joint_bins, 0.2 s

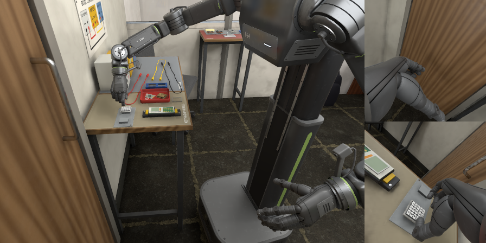R joints 60 43 -80 63 -67 55 105, 557 -226 48, 0 0 -100, 19 98 0, 27, tips 14 12 90, 13 66 91, 5 37 62, -8 34 55, -18 33 50. L joints -48 7 46 121 95 -49 4, 264 374 106, 52 -71 -48, -78 -62 7, 81, tips 13 10 103, 18 -89 104, 3 -90 105, -11 -90 102, -24 -88 86. Torso joints 805. Base. Camera 531 603 517, -21 -79 -58, -97 26 1

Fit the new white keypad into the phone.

126 125 128 123 129 127 124 87 128 128 128 128 128 128 128 128 128 128 128 128 128 128 128 128 128 128 128 128 128 128 255 128 128 128 128 128 128 128 128 128 128 128 128 128 128 128 128 128 128 128
